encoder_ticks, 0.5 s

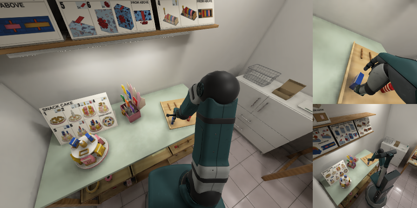R joints 3 25 133 -16 14, 524 2 87, 3 14 -99, 97 -23 0, 35, tips 15 12 124, 15 81 125, 6 44 74. Torso joints 671. Base. Head -3 46. Camera 20 169 784, 69 -4 -72, -5 -100 0
2077,2333,3563,1867,2206,35,15,12,124,15,81,125,6,44,74,671,0,0,2048,2015,2575

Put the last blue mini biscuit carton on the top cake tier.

2076,2378,3558,1828,2207,35,15,12,124,15,81,125,7,44,74,671,0,0,2048,2016,2576
